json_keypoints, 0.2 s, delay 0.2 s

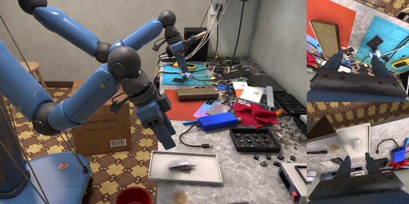R 654 -370 101, 47 -3 -88, 5 100 -1, 44. L 729 180 97, 35 0 -94, -12 99 -4, 85. Camera 631 -881 474, -3 88 -47, 100 3 0
{"right": {"points": [597.1, -366.3, 206.4, 652.2, -402.0, 101.0, 655.5, -337.7, 100.5]}, "left": {"points": [687.8, 179.5, 209.5, 723.0, 231.6, 94.7, 735.8, 127.9, 99.3]}}

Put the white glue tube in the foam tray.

{"right": {"points": [587.5, -367.1, 216.6, 642.1, -402.6, 110.9, 645.3, -338.2, 110.5]}, "left": {"points": [688.0, 179.7, 209.4, 723.1, 231.7, 94.6, 736.0, 128.1, 99.1]}}
